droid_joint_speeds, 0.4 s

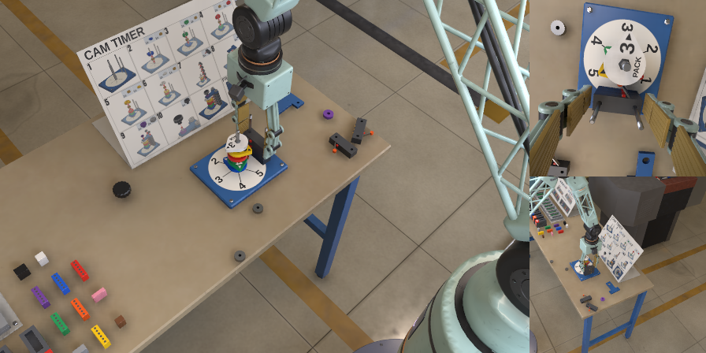R joints 1 40 121 0 19 89, 680 -8 882, 0 0 -100, 100 0 0, 84. Torso joints 155. Camera 85 585 1860, 41 -43 -80, -68 -73 5

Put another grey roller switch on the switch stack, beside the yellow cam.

[0.00, -0.05, 0.00, 0.00, 0.05, 0.00, 0.52, 0.000]
